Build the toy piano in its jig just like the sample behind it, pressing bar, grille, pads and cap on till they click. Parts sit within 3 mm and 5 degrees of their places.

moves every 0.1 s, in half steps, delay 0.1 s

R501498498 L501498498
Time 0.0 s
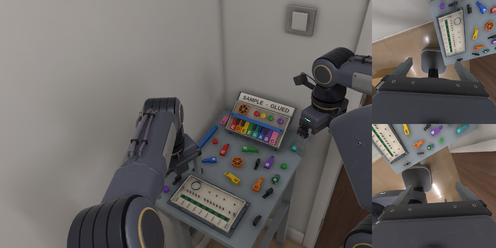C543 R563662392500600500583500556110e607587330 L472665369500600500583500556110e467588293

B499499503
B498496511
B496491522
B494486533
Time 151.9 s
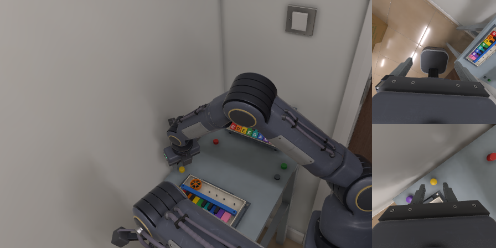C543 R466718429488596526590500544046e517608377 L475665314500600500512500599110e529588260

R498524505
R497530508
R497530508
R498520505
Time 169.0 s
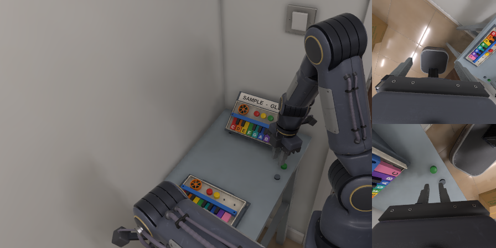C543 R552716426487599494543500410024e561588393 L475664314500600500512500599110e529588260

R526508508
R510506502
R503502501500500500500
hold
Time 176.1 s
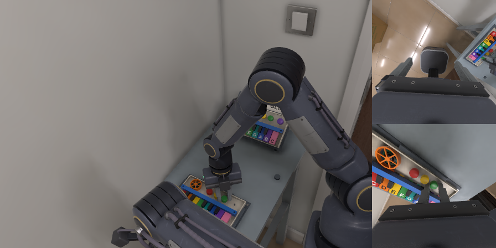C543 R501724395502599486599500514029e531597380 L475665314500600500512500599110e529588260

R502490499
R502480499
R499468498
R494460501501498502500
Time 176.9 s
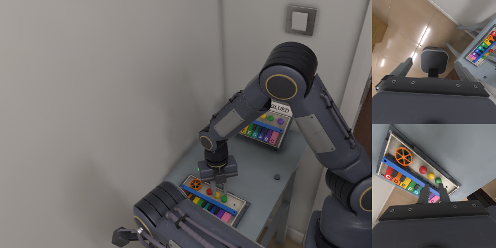C543 R496715396500599489598502519024e535594378 L475664314500600500512500599110e529588260

R397498530520466510500
R393498531520464510500
R393500531522462509500
R393498531523464511500
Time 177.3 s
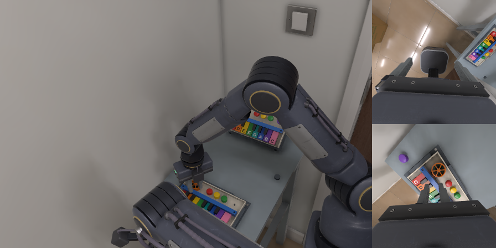C543 R475715402494600502590504543024e526600375 L475665314500600500512500599110e529588260

R410500525520470508500
R431504522516476506500
R456508514511484504500
R480508505506492504500
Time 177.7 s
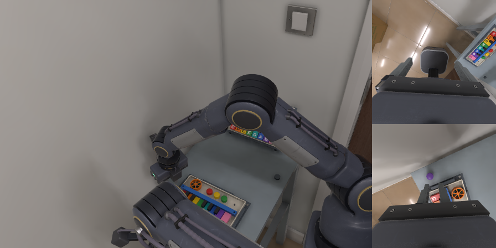C543 R456716408488598513578501562024e517607373 L475665314500600500512500599110e529588260

R496504500
hold
R502498499500500500500
hold
R502500499500500500507
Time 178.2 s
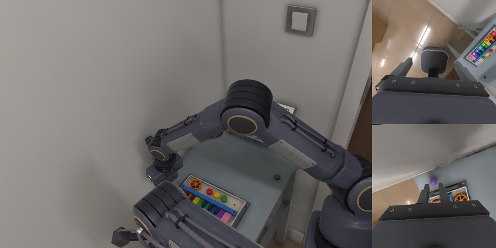C543 R453717409486598515576501565024e515609373 L475665314500600500512500599110e529588260

R500504500
R501508502
R499514503
R499522503
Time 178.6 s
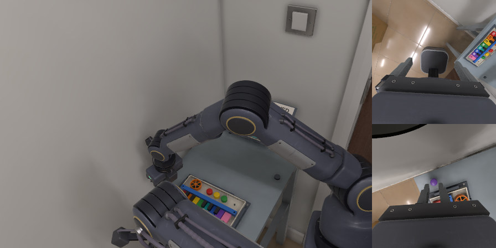C543 R453718409486598515576501565029e515610373 L475665314500600500512500599110e529588260

R497526504502500499500
R499526503
R499520503
R499514503
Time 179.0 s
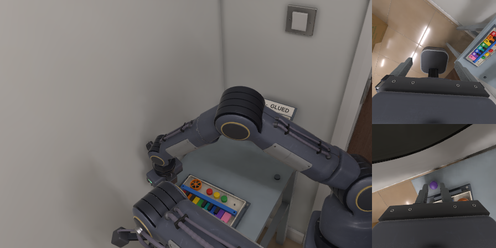C543 R452724410487598516576500565031e512613374 L475665314500600500512500599110e529588260

hold
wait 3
R502498499500500500479
hold
hold
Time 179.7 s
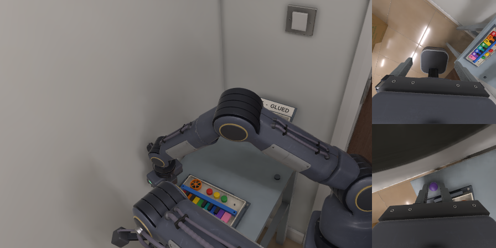C543 R452725410487598516576500565031e511615374 L475665314500600500512500599110e529588260

hold
hold
hold
hold
R501490497
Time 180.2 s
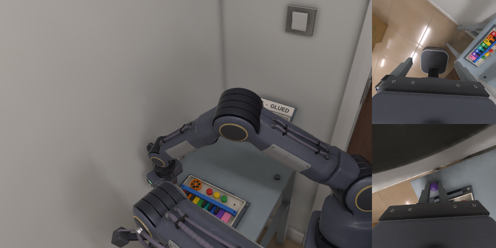C543 R452725410487598516576500565020e511615374 L475665314500600500512500599110e529588260

R501478497
R504466498498500501500
R510458497498504501500
R532462489497520499500
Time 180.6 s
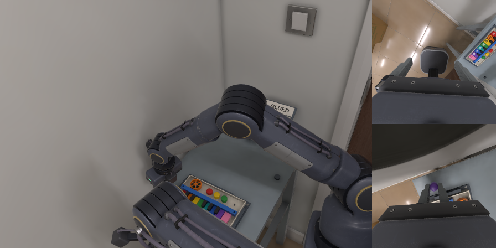C543 R452721410486598515576500565020e513613374 L475665314500600500512500599110e529588260

R559474479497538499500
R591486468495558498500
R613494459495574498500
R629498454496584497500e532468427
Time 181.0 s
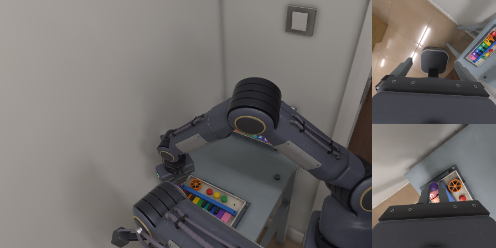C543 R466716405492598516593502538020e518605369 L475665314500600500512500599110e529588260

R631498455500586496500
R631500455502586495500
R626500457503582496500
R612502462505572497500
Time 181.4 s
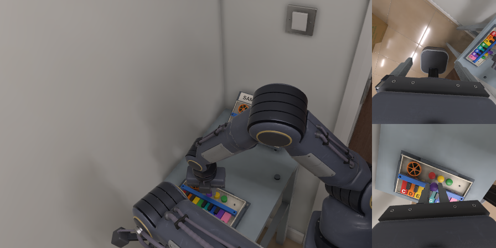C543 R492716396504598517598500478020e526598354 L475665314500600500512500599110e529588260

R592506469505560497500
R558510481504538498500
R525510492502516499500
R509506496
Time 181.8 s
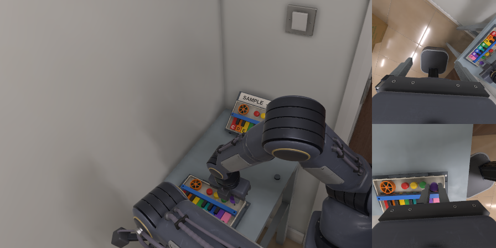C543 R508718391511598517584500445020e530597344 L475665314500600500512500599110e529588260

R504502498499502498500
R502498499
R502498499500500500500
hold
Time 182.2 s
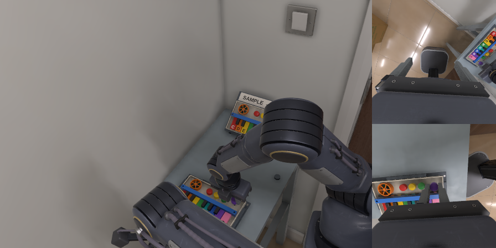C543 R509718390512598517583500444020e530598343 L475665314500600500512500599110e529588260

hold
R503502501
R502508499
R502512499
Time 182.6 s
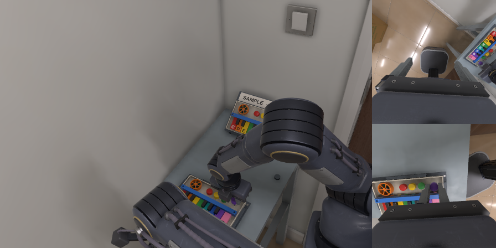C543 R509719391512598517583500444020e529598343 L475665314500600500512500599110e529588260

R500514500501500502500
R501514502
R502516499
R502514499
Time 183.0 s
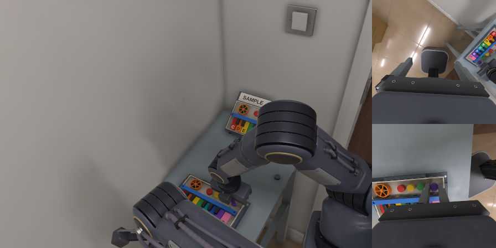C543 R509722391511598517583500444020e527599344 L475665314500600500512500599110e529588260

R502512499
R502510499
R502512499
hold
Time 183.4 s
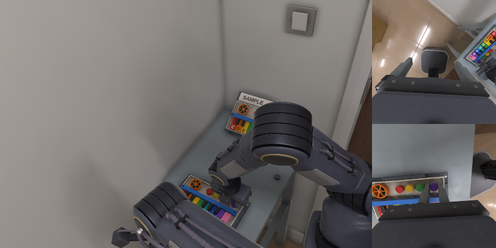C543 R509723390511598518583501444020e526600344 L476664314500600500512500599110e529588260

hold
R502508499
R502502499
R502500499
hold
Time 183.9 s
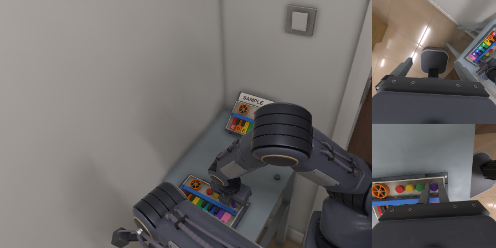C543 R508723390511598518583500444020e526601344 L475665314500600500512500599110e529588260

hold
hold
R502500499500500500510
R502500499500500500506
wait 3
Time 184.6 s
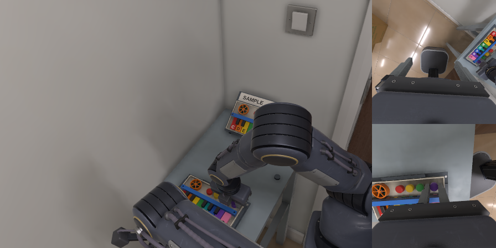C543 R508723390512598517583500444025e526601344 L475665314500600500512500599110e529588260

hold
hold
R502490499
R503478501
R503460501
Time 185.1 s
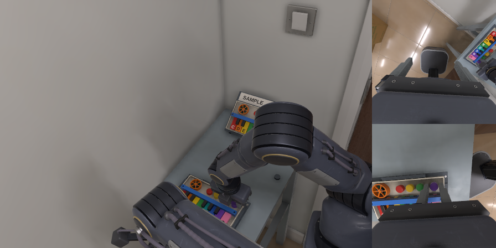C543 R509722390511598517583500444026e526600344 L475665314500600500512500599110e529588260

R504446500
R513432494497500504500
R526426490494500505500
R547422482488500508500
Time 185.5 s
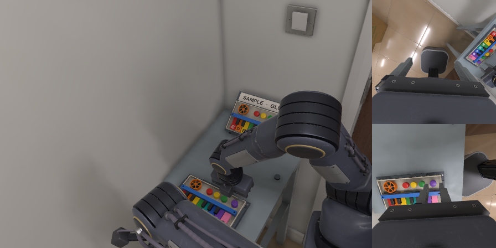C543 R510710390510598516583501444026e535594342 L475665314500600500512500599110e529588260

R563422474483500510500
R568436472481500511500
R565448473483500510500
R547466482489500505500
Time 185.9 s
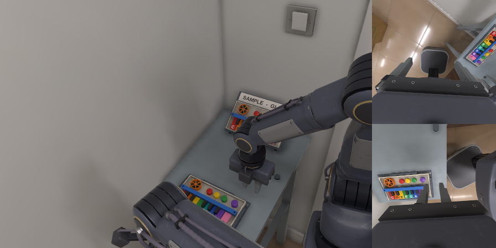C543 R522696385502600504583501444026e561583347 L476664314500600500512500599110e529588260

R528482489495500503500
R513494494
R505498497498500501500
hold
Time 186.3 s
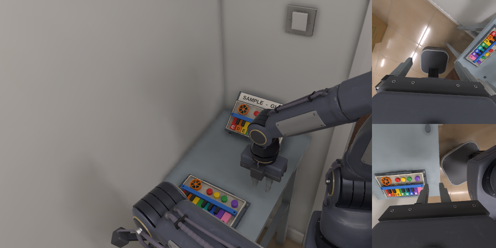C543 R527693383500600500583500444026e573581347 L475665314500600500512500599110e529588260

hold
hold
hold
hold
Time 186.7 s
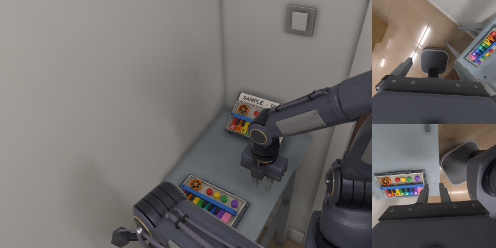C543 R527693383500600499583500444026e573581347 L475665314500600500512500599110e529588260

hold
hold
hold
hold
